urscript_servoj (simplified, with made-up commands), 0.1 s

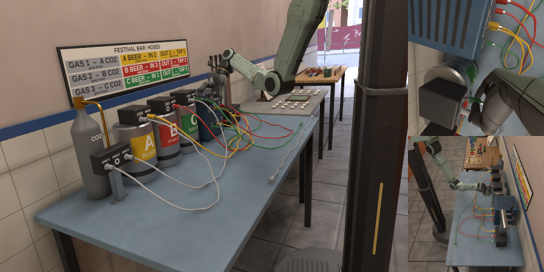R joints 42 20 94 41 -110 97, 587 -195 1059, 56 79 -26, -9 -25 -96, 2, tips 22 41 128, 24 69 132, 8 55 75, -14 52 67. Torso joints 788. Base. Camera 130 1064 1309, 32 -90 -31, -95 -31 -9
servoj([0.7299, 0.3477, 1.6348, 0.7189, -1.9173, 1.6940])
rq_move(251)
set_thumb([0.022, 0.041, 0.128])
set_index([0.024, 0.069, 0.132])
set_middle([0.008, 0.055, 0.075])
set_ring([-0.014, 0.052, 0.067])
set_torso([0.788])
set_base([0.000, 0.000, 0.0000])

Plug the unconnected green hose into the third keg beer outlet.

servoj([0.7172, 0.3709, 1.6202, 0.7081, -1.9527, 1.7424])
rq_move(255)
set_thumb([0.024, 0.053, 0.122])
set_index([0.026, 0.060, 0.127])
set_base([0.000, 0.000, -0.0005])
